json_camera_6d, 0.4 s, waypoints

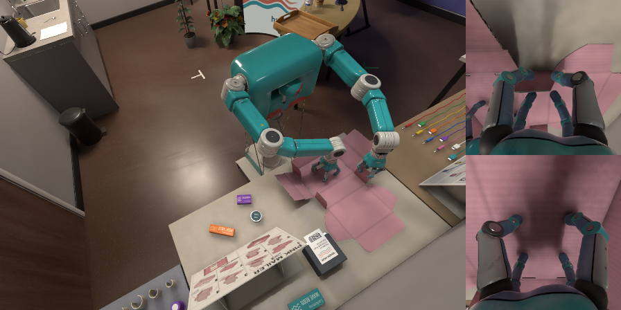R 463 86 1121, 12 56 82, 27 -82 51, 85, tips 0 -49 123, 50 0 123, 0 49 123, -49 0 123. L 630 77 1032, 14 63 76, 95 13 -27, 37, tips 0 25 123, 27 0 123, 0 -26 123, -25 0 123. Base. Camera 1035, -11 -56 -82
{"right": {"position": [0.463, 0.086, 1.121], "rotation": [-0.956, -0.161, 0.244, 0.268, -0.815, 0.513], "gripper": 0.085, "thumb": [0.000, -0.049, 0.123], "index": [0.050, 0.000, 0.123], "middle": [0.000, 0.049, 0.123], "ring": [-0.049, 0.000, 0.123]}, "left": {"position": [0.630, 0.077, 1.032], "rotation": [0.270, -0.763, 0.588, 0.953, 0.126, -0.274], "gripper": 0.037, "thumb": [0.000, 0.025, 0.123], "index": [0.027, 0.000, 0.123], "middle": [0.000, -0.026, 0.123], "ring": [-0.025, 0.000, 0.123]}, "base": [0.000, 0.000, 0.000]}

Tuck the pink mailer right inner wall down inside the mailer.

{"right": {"position": [0.463, 0.093, 1.133], "rotation": [-0.955, -0.161, 0.248, 0.270, -0.814, 0.514], "gripper": 0.085, "thumb": [0.000, -0.050, 0.123], "index": [0.047, 0.000, 0.125], "middle": [0.000, 0.049, 0.123], "ring": [-0.052, 0.000, 0.124]}, "left": {"position": [0.631, 0.088, 1.045], "rotation": [0.271, -0.754, 0.598, 0.953, 0.123, -0.277], "gripper": 0.023, "thumb": [0.000, 0.017, 0.123], "index": [0.021, 0.000, 0.123], "middle": [0.000, -0.018, 0.123], "ring": [-0.017, 0.000, 0.123]}, "base": [0.001, 0.000, 0.000]}
